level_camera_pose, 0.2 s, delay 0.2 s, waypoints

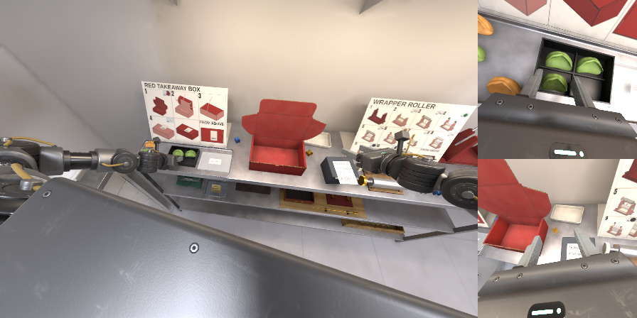R 430 500 365, -17 58 80, 98 0 21, 63. L -323 696 458, 10 79 61, 99 -1 -15, 56. Base. Head 17 57. Camera 728, 0 84 54, 100 0 0
R607625341483558580598500521063 L419674365510579561599499485056 B500500500 E500500

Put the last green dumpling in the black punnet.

R607625341483557580598500521063 L419664365509578562599500487056
